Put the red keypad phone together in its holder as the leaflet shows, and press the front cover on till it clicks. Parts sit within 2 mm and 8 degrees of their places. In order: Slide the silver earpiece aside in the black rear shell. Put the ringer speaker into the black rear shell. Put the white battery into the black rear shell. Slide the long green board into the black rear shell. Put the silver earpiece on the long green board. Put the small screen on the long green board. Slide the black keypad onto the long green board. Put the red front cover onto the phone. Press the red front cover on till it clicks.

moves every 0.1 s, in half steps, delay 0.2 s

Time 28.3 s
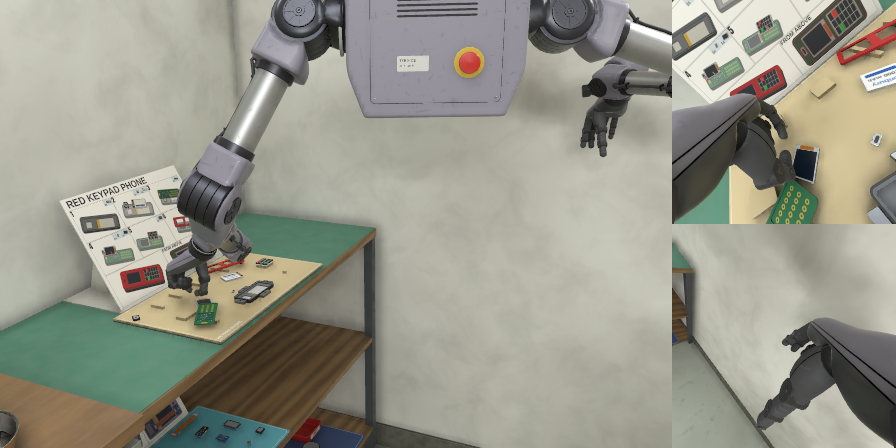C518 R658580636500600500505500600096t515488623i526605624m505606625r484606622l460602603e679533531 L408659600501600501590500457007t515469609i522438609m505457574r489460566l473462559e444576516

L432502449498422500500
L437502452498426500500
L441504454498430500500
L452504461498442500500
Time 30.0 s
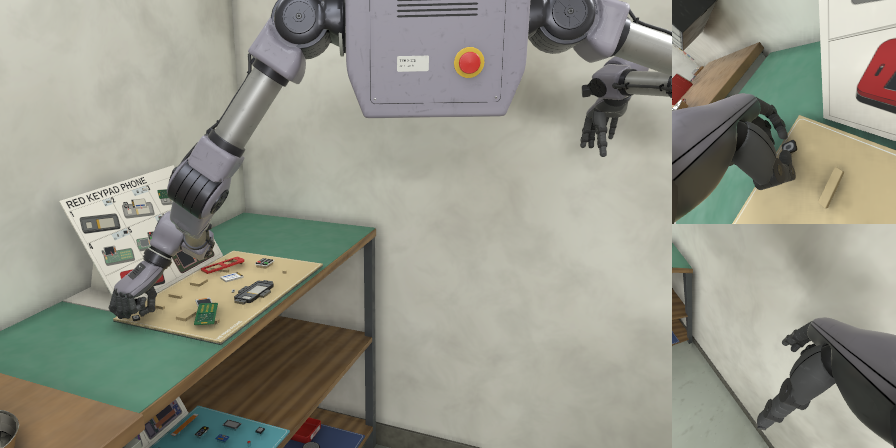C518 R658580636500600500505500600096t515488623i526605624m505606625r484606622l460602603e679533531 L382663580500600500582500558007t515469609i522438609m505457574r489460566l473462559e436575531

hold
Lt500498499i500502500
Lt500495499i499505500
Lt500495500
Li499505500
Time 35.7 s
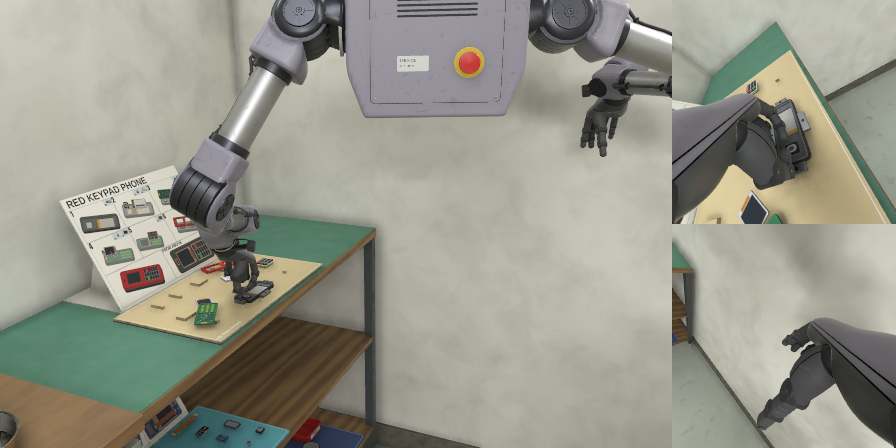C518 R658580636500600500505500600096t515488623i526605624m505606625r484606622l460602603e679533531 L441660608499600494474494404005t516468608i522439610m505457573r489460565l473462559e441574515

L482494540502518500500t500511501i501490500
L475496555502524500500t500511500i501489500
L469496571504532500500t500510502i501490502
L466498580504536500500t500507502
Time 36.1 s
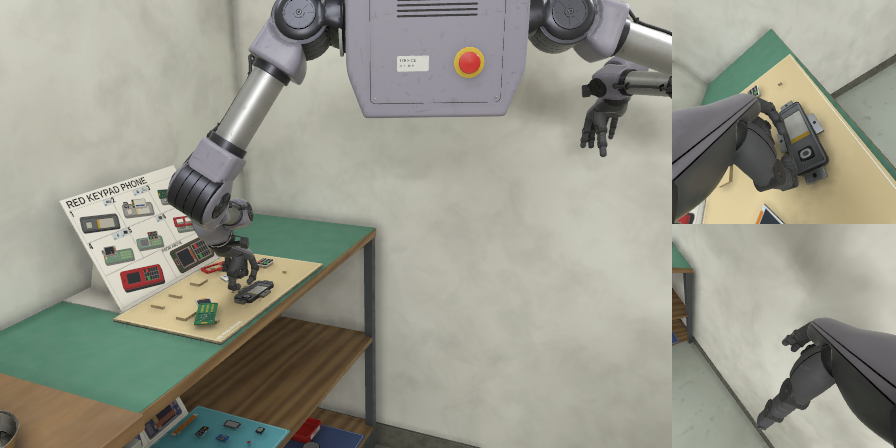C518 R658580636500600500505500600096t515488623i526605624m505606625r484606622l460602603e679533531 L438659614499600495463495407020t516478608i523429610m505457574r489460566l473462559e439574521

L466500582504536498500
L469502573504534498500t500501501
L474502563502528500500
L481502548502522500500
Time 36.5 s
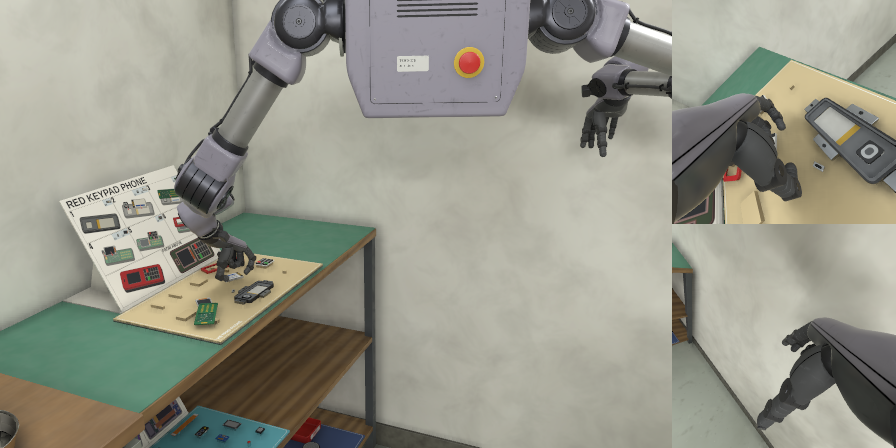C518 R658580636500600500505500600096t515488623i526605624m505606625r484606622l460602603e679533531 L431659631500600498440498420032t516486610i524421612m505457574r489460566l473462559e437575542

L489506531502516500500
L492506517500508500500
L497504506
hold
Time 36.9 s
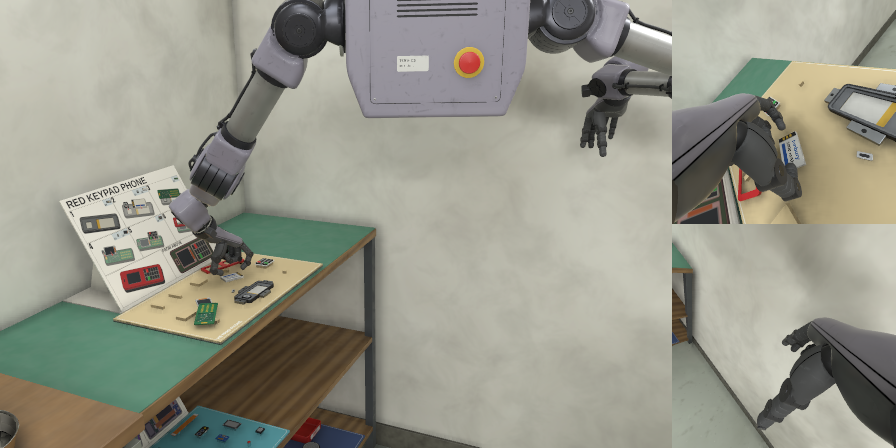C518 R658580636500600500505500600096t515488623i526605624m505606625r484606622l460602603e679533531 L427660641500600500429500430033t516486611i524421612m505457574r489460566l473462559e439574561

hold
hold
L500510500
L500518500
L500516500
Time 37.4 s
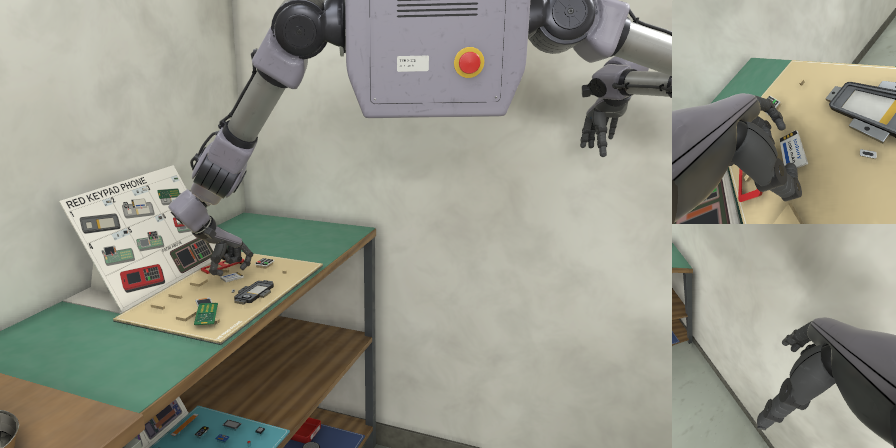C518 R658580636500600500505500600096t515488623i526605624m505606625r484606622l460602603e679533531 L427660641500600500429500430033t516486611i524421612m505457574r489460566l473462559e440574564

L500512500
hold
hold
hold
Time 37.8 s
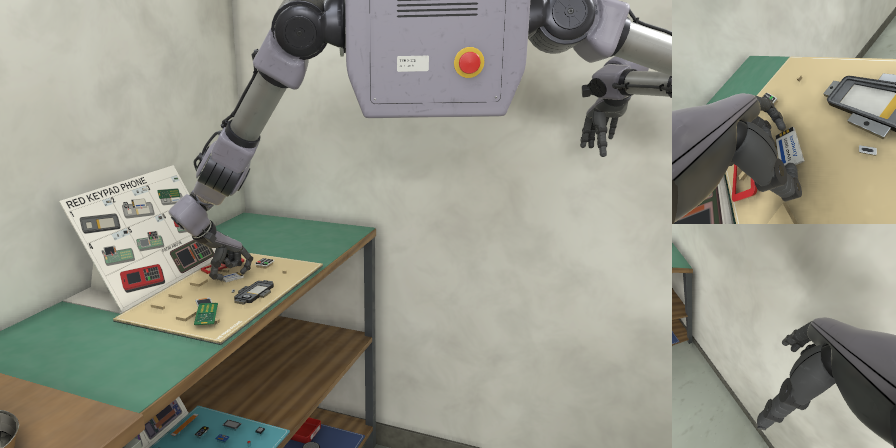C518 R658580636500600500505500600096t515488623i526605624m505606625r484606622l460602603e679533531 L426663641500600500429500430033t516486611i524421612m505457574r489460566l473462559e441574567

Lt500498498i500502498
Lt500495498i500505498
Lt500495498
Lt500501500i500499500
Lt500498500i500502500m500500499
Lt500496500i500503499m500500497r500500498l500500498
Lt500495499i499504499r500500497
L500496500m500500497l500500497
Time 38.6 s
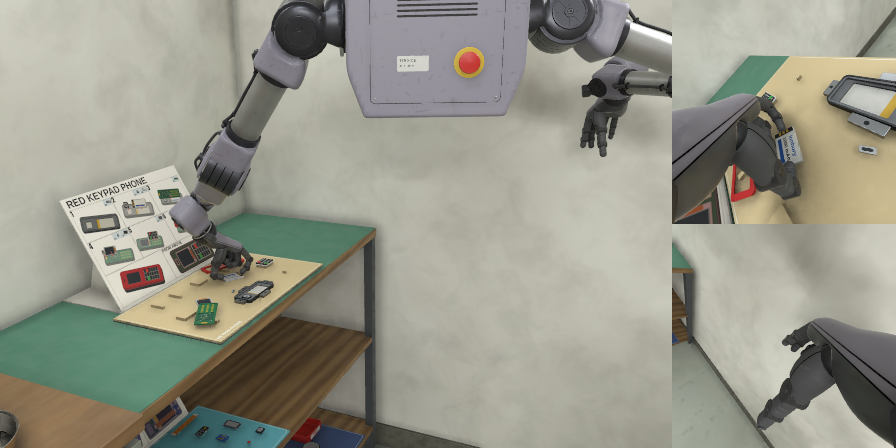C518 R658580636500600500505500600096t515488623i526605624m505606625r484606622l460602603e679533531 L427664641500600500429500430029t515484609i524423610m505457574r489460566l473462559e441574567

L500490500m500500497r500500497
L502486496500488500500i500505498m500500497l500500498
L505484493500474500500t501494498i500506498m500500497r500499497l500500498
L509486487500456500500
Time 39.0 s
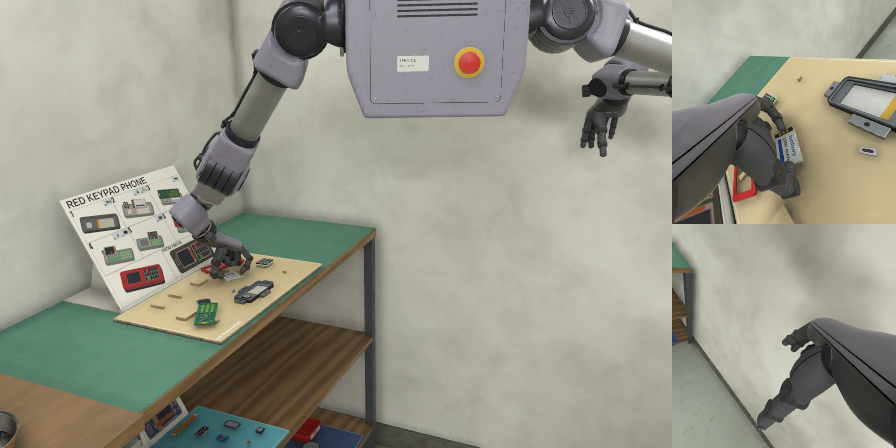C518 R658580636500600500505500600096t515488623i526605624m505606625r484606622l460602603e679533531 L427663641500600500429500430029t515484609i524423610m505457570r489460562l473462556e441574566

L513486487500440500500t501493498i499507498m500500497r500499498l500499498
L516490484500428500500t501490498i499509497m500500497r500499498l500499498
L518492482502422500500
L518492482502420502500m500499498r500499498l500499498
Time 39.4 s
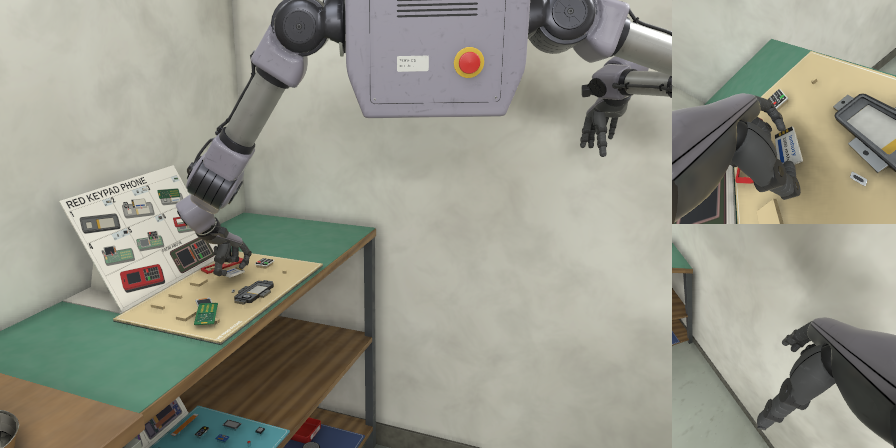C518 R658580636500600500505500600096t515488623i526605624m505606625r484606622l460602603e679533531 L428659639500600499454499411029t515484609i524423610m505457567r488459559l473462554e440577550

L516494484502420502500
L518496484502416502500
L520498482500412502500
L520500480500410502500
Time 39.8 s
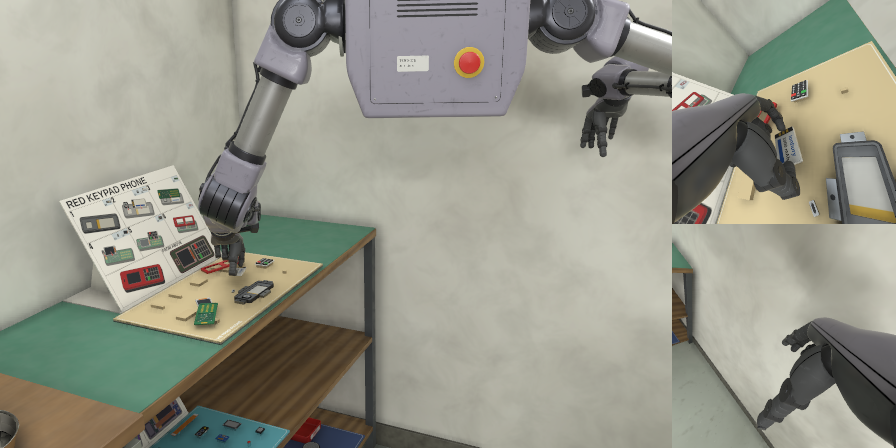C518 R658580636500600500505500600096t515488623i526605624m505606625r484606622l460602603e679533531 L432657635500600499513499401029t515484609i524423610m505456564r488458557l472461552e450583536

L518500482500412502500
L516500482498410502500m500499499r500499499l500499499
L518500482498410502500
L520502482498410502500
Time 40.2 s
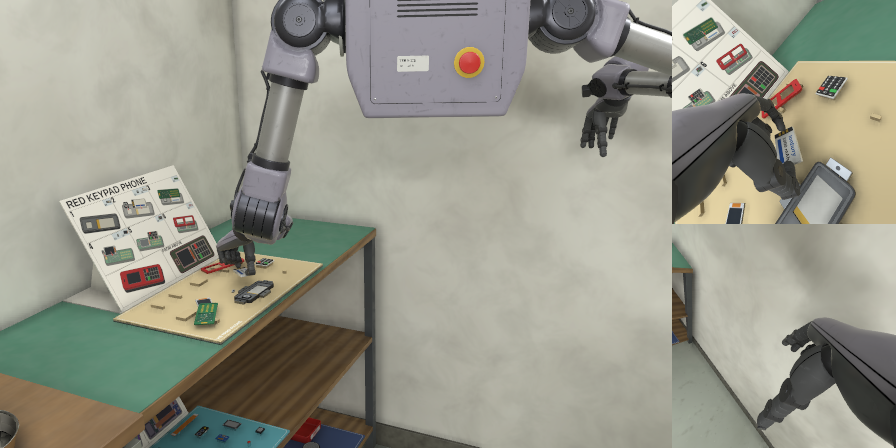C518 R658580636500600500505500600096t515488623i526605624m505606625r484606622l460602603e679533531 L436657631501600500571500430029t515484609i524423610m505455564r488458557l472461552e465588535

L518502480498408500500
L518502482498412500500
L518504482496410500500
L520506480496410500500
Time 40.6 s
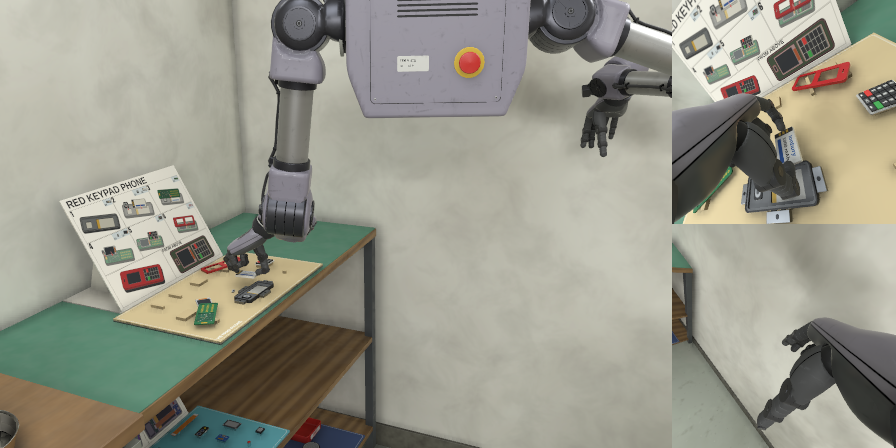C518 R658580636500600500505500600096t515488623i526605624m505606625r484606622l460602603e679533531 L440657627501600501600499491030t515484609i524423610m505455563r488457556l472460551e476590544

L520504480496410500500
L518506480496412498500
L516508482498418498500
L515508484498428498500
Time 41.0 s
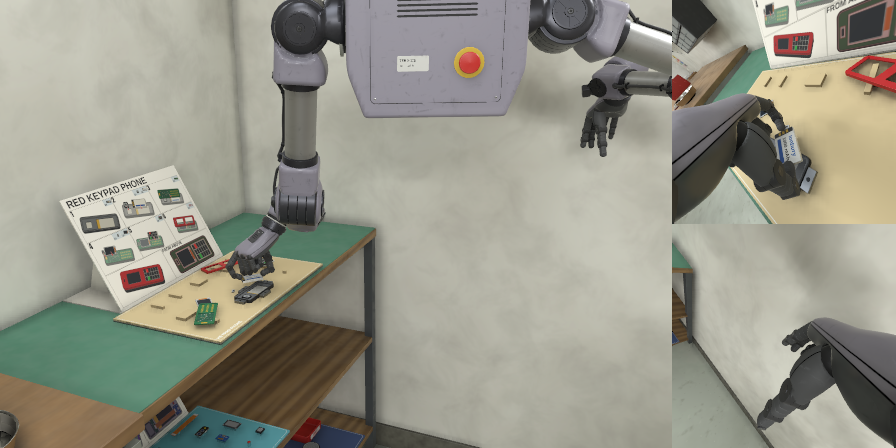C518 R658580636500600500505500600096t515488623i526605624m505606625r484606622l460602603e679533531 L444658622500600501583500556030t515484609i524423610m505455563r488457556l472460551e480589558

L513510487496440498500
L511512491496456498500
L508512495498474498500
L504508496498486498500
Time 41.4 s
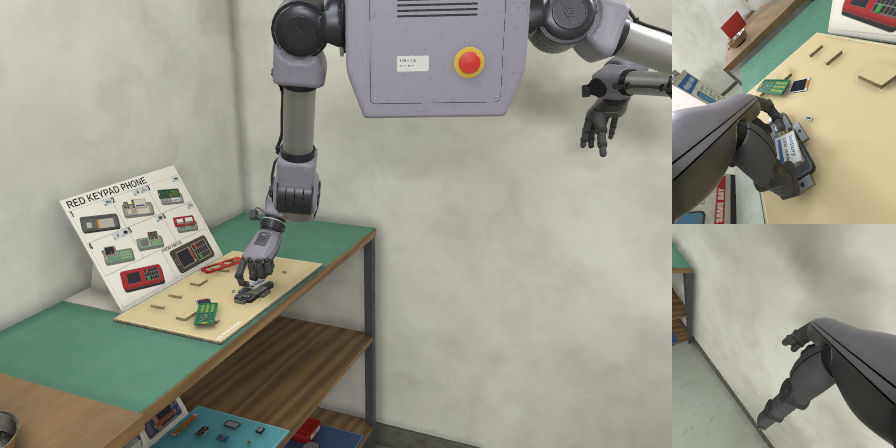C518 R658580636500600500505500600096t515488623i526605624m505606625r484606622l460602603e679533531 L447660619499600501542500591030t515484609i524423610m505455563r488457556l472460551e478586567

Lt502491498i499510497
hold
hold
L500504500500500502500
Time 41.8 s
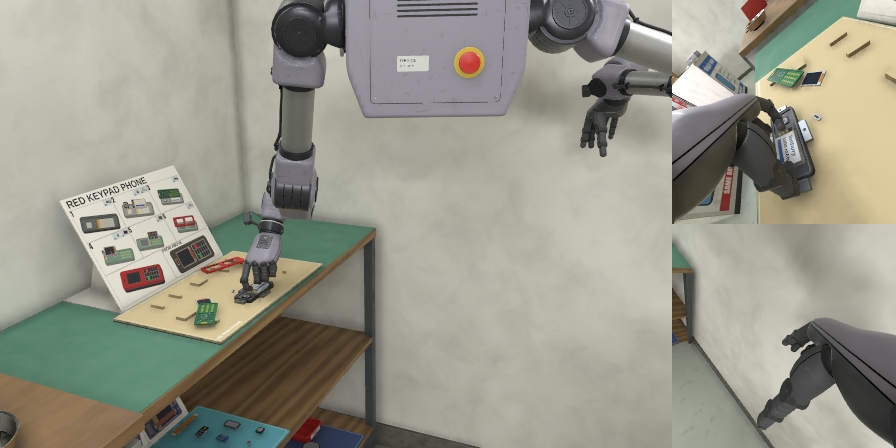C518 R658580636500600500505500600096t515488623i526605624m505606625r484606622l460602603e679533531 L448662618500600500529500596030t515484609i524424610m505455563r488457556l472460551e477585570

L500508502501498506500
L502508502
L500506500
L498504500
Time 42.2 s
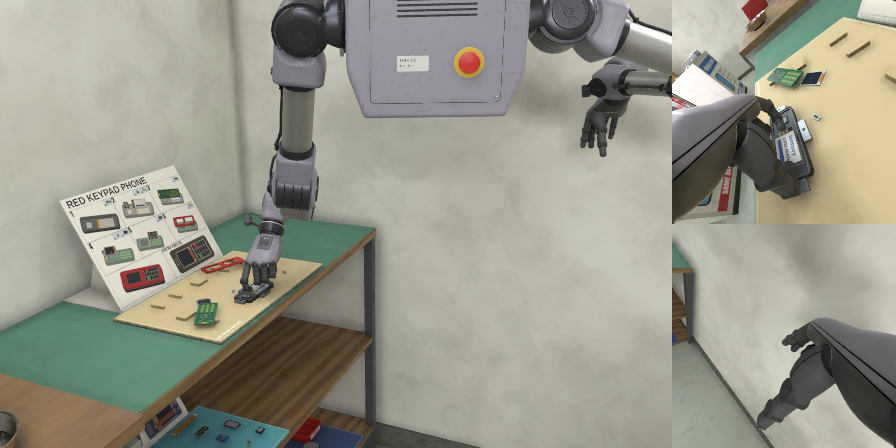C518 R658580636500600500505500600096t515488623i526605624m505606625r484606622l460602603e679533531 L448662618498600500529501596030t515484609i524424610m505455563r488457556l472460551e477585571

hold
hold
Lt501495499i499505499
L500500500t500501500i500501500
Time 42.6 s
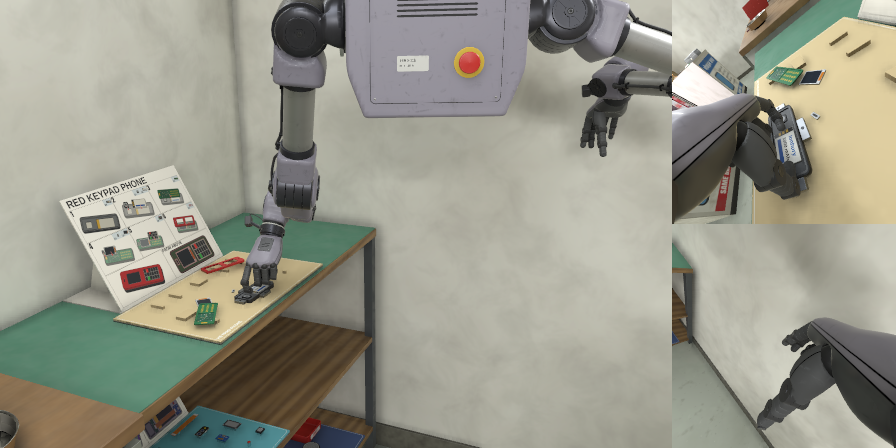C518 R658580636500600500505500600096t515488623i526605624m505606625r484606622l460602603e679533531 L448663618497600500529501596030t515484609i524423610m505455563r488457556l472460551e478585571

Li500499500
Lt500501500
Lt500502500i500498501
hold
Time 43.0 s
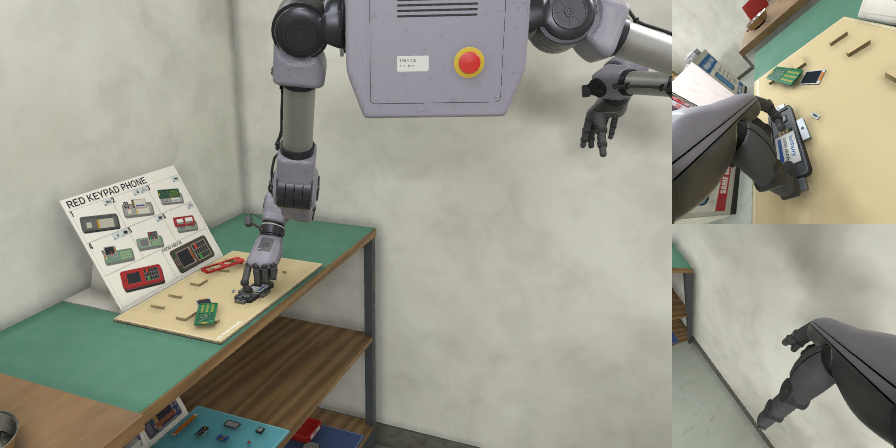C518 R658580636500600500505500600096t515488623i526605624m505606625r484606622l460602603e679533531 L448663618497600500529501596030t515484609i524424610m505455563r488457556l472460551e478585571

Li500499500
Li500500499
L500492500t500502500
L500480500
L500480500t500501500m500501504r500502504l500501503
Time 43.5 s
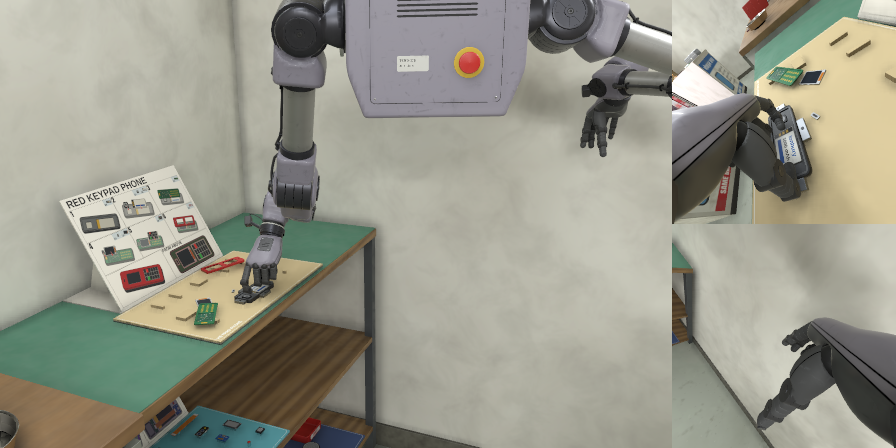C518 R658580636500600500505500600096t515488623i526605624m505606625r484606622l460602603e679533531 L448663618497600500529501596033t515486609i524422610m505455563r488457556l472460551e478585571

L500490498t501499500m500502507r500503506l501502505
Lm500502507r500503507l501502506
L500500500m500501507r500501505l500501505
Lt500499500r500500504l500501504
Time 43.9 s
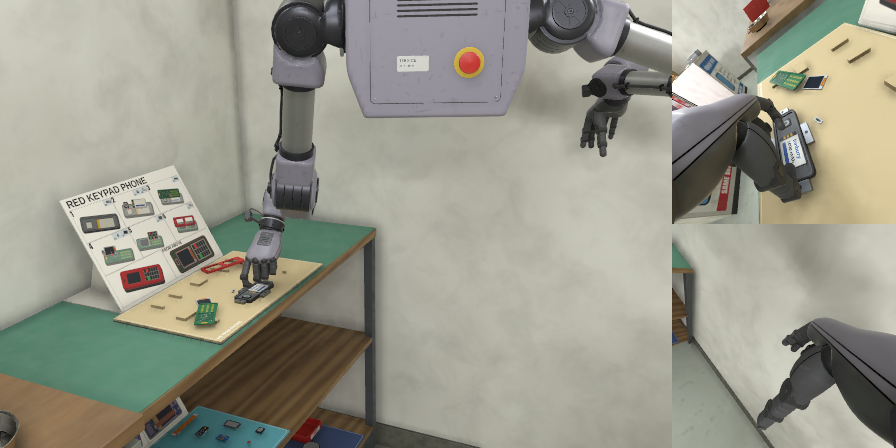C518 R658580636500600500505500600096t515488623i526605624m505606625r484606622l460602603e679533531 L448660618497600500529501596032t515486609i524422610m505456568r489459561l473461554e477585569

L495498494500506500500t500498500i500502500m500500503
L488496479500516500500t500495499i500505499m500499500r500500501l500501500
L474496460500528500500t500499500i500502500m500500501r500500501l500500501
L462496444500542498500t500496499i500503499m500500499r500500499l500500499
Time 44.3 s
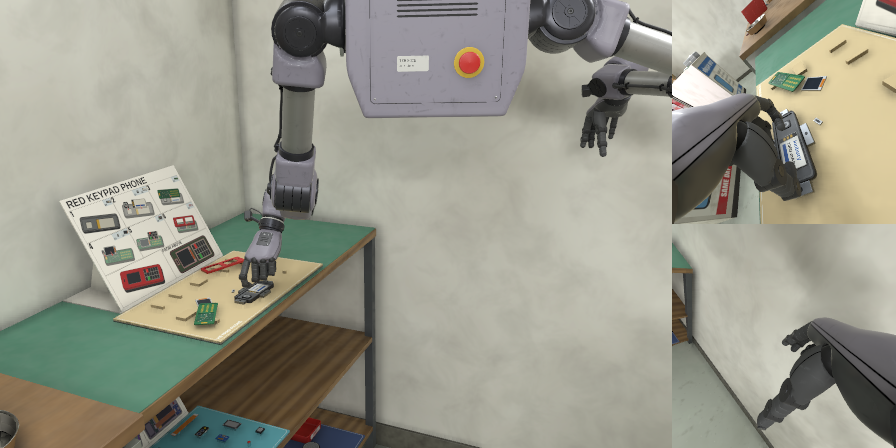C518 R658580636500600500505500600096t515488623i526605624m505606625r484606622l460602603e679533531 L447659617497600500532501595030t516485609i524423610m505457573r489460565l473463559e477586569

L451498429500556498500t500501500i500498500m500500501r500500501l500500501
L443500417502564498500
L441500412500568498500i500498501r500500501
L441500414500568498500
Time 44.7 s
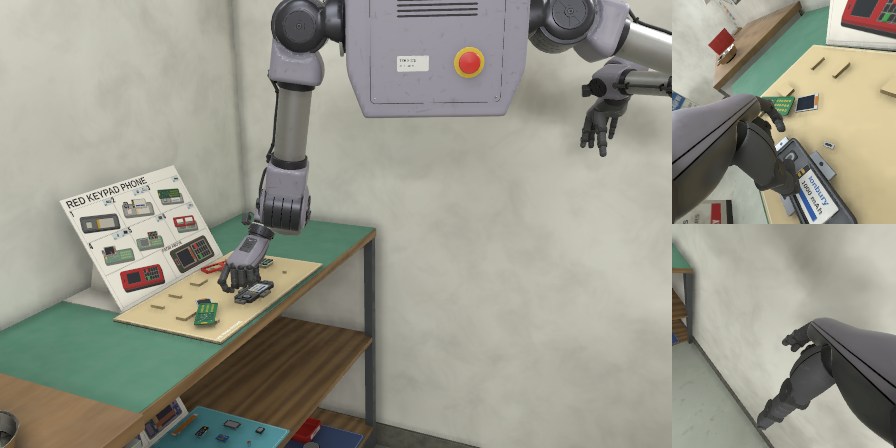C518 R658580636500600500505500600096t515488623i526605624m505606625r484606622l460602603e679533531 L438659604499600501563500577026t516482608i524425609m505457573r489460566l473463559e473589550

L448500427500560500500
L458500440500550500500
L471502455500536498500
L481502470500524500500
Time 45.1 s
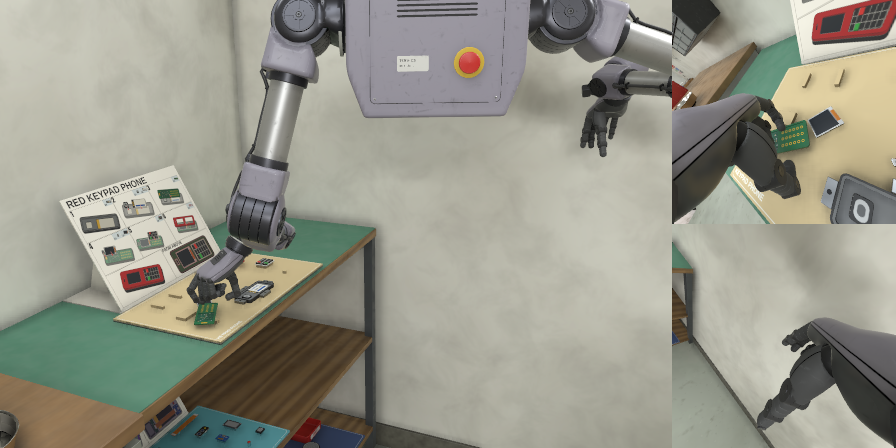C518 R658580636500600500505500600096t515488623i526605624m505606625r484606622l460602603e679532532 L426658586500600500592500539028t516483608i524424610m505456574r489460566l473463560e463586522

L488502485502512500500
hold
L500500500500500500500
hold
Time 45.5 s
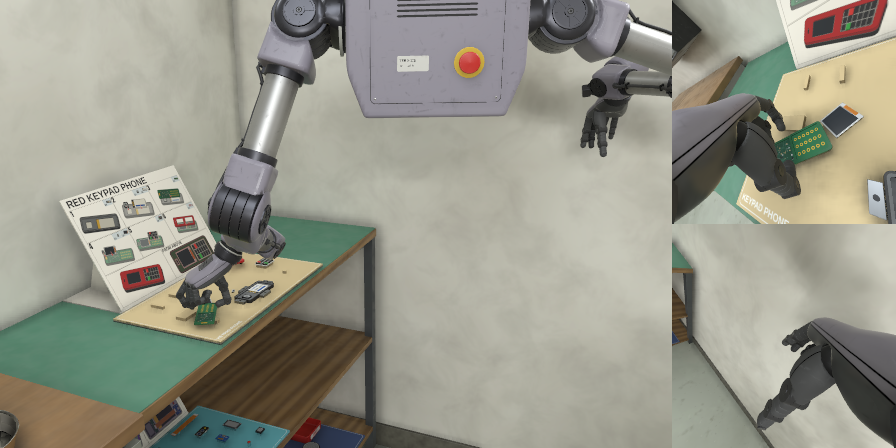C518 R658580636500600500505500600096t515488623i526605624m505606625r484606622l460602603e679533531 L422659580501600500597499524028t516483608i524424610m505456574r489460566l473463560e457580511

hold
L500510500
L500520500498500500500
L502518502
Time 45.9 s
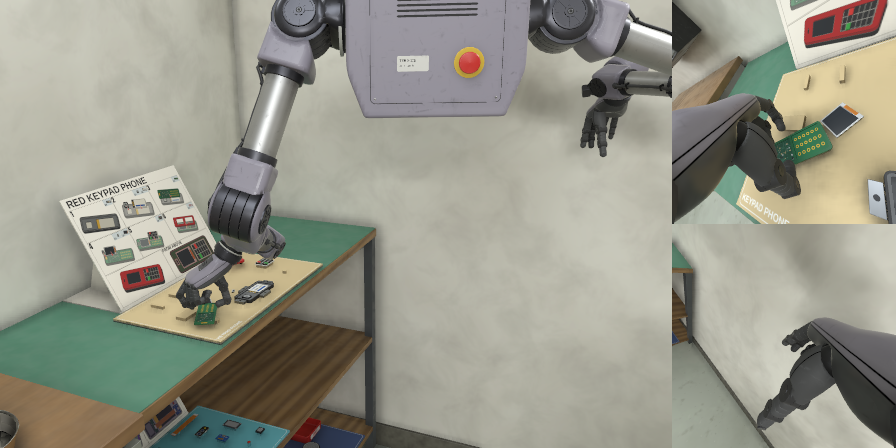C518 R658580636500600500505500600096t515488623i526605624m505606625r484606622l460602603e679533531 L422659581501600500597499524028t516483608i524424610m505456574r489460566l473463560e457580511

L500510500
L500506498
L500502500
hold
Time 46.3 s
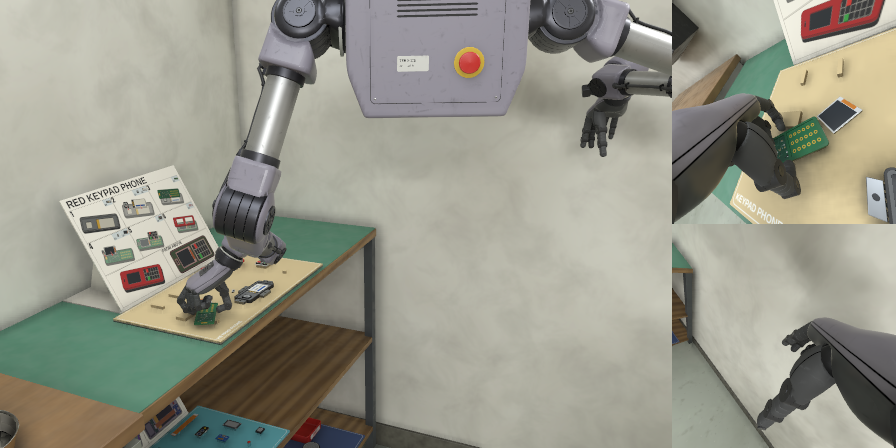C518 R658580636500600500505500600096t515488623i526605624m505606625r484606622l460602603e679533531 L422662580501600499597499524028t516483608i524424610m505456574r489460566l473463560e459582513

hold
Lt500497500i500502500
Lt500493500i500505500
Lt500494500
Lt500497500i500505500
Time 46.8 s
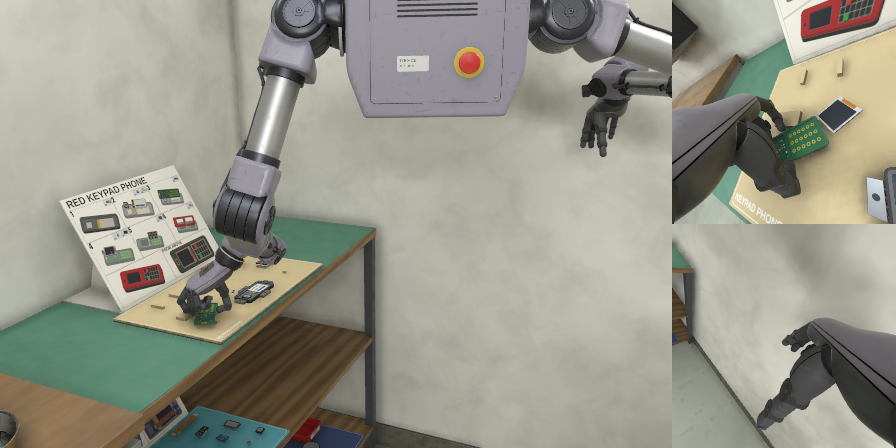C518 R658580636500600500505500600096t515488623i526605624m505606625r484606622l460602603e679533531 L422663581501600499597499524026t516482608i523425610m505456574r489460566l473463560e459582513

Lt501499500i500502499r500500499l500500499
Lt501497499i500504498m500500497r500500497l500500498
L500500500l500500497
L500496500t500495499i499505499m500500497r500500497
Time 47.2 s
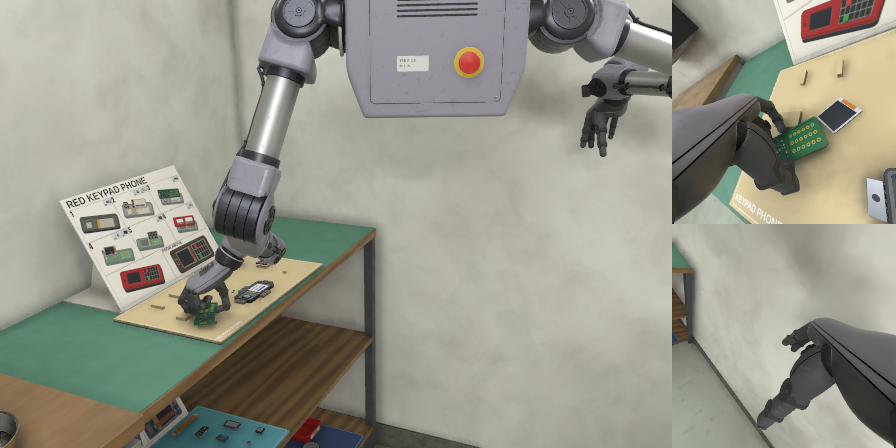C518 R658580636500600500505500600096t515488623i526605624m505606625r484606622l460602603e679533531 L422662581501600499597499524023t515480609i523427610m505456574r489460566l473463559e459582513

L500490502m500500497r500500497l500500497
L507488511500504500500m500500497
L516488522500510500500m500500497r500500497l500500498
L528490541500520500500
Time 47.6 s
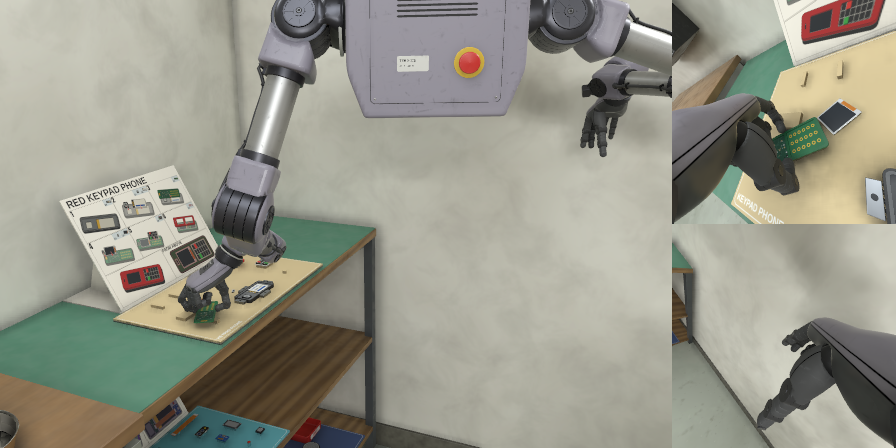C518 R658580636500600500505500600096t515488623i526605624m505606625r484606622l460602603e679533531 L422661581501600499597499523023t515480609i523427610m505456570r489460562l473463556e459582512

L538492556500526500500m500500497r500499497l500499498
L547496570502532500500
L554498579502536502500
L556500581500536502500
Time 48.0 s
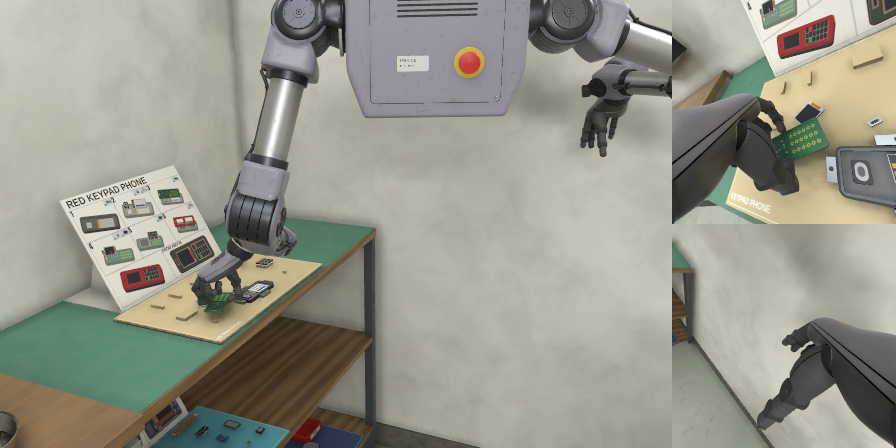C518 R658580636500600500505500600096t515488623i526605624m505606625r484606622l460602603e679533531 L429659591501600499600499508023t515480609i523427610m505456566r488459558l473462554e464584515

L552504573500534500500m500499499r500499499l500499499
L540506560502528500500
L533506547502522500500
L521508532502516500500
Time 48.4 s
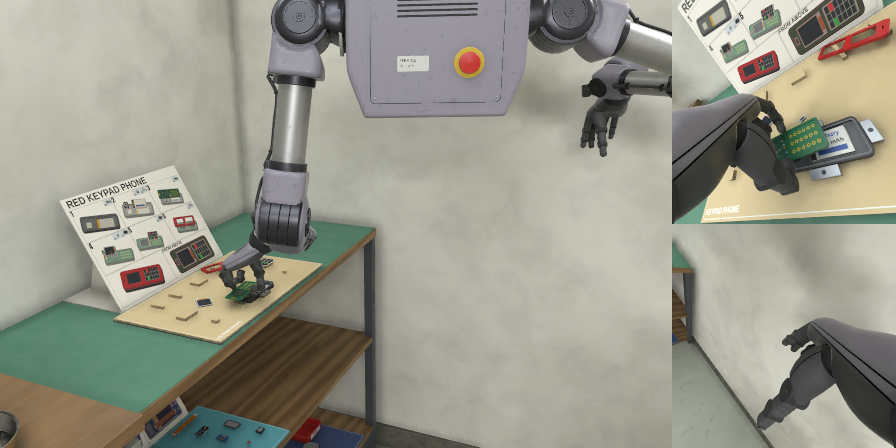C518 R658580636500600500505500600096t515488623i526605624m505606625r484606622l460602603e679533531 L441659608500600499598500481024t515480609i523427610m505456565r488458557l473461552e474589524

L512508517502510500500
L505504506
hold
hold
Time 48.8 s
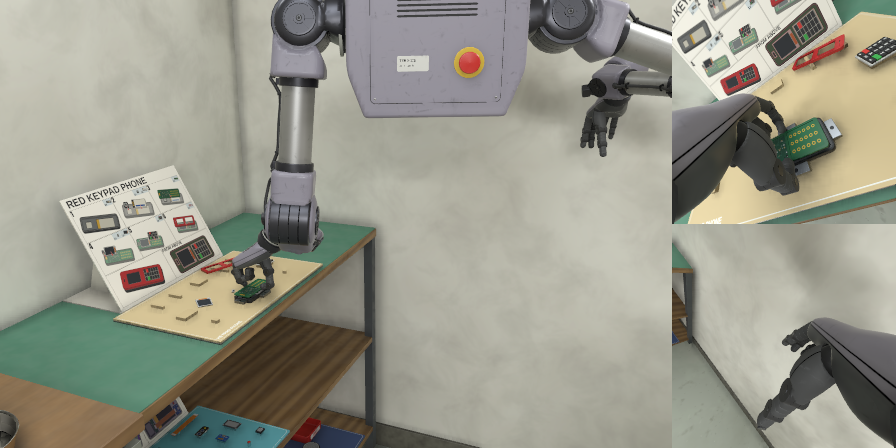C518 R658580636500600500505500600096t515488623i526605624m505606625r484606622l460602603e679533531 L445661614500600500596500471024t515480609i523427610m505455565r488458557l473461552e478590529

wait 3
L500504500502498502500
L500508502502496502500
L502508502
L500504500
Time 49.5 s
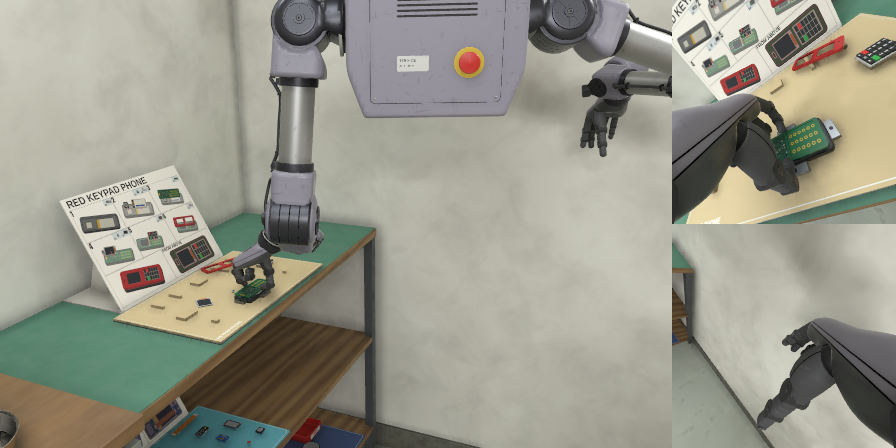C518 R658580636500600500505500600096t515488623i526605624m505606625r484606622l460602603e679533531 L445661614499600501596501471024t515480609i523427610m505455565r488458557l473461552e479590529

L500502498
hold
hold
L502500500500498500500
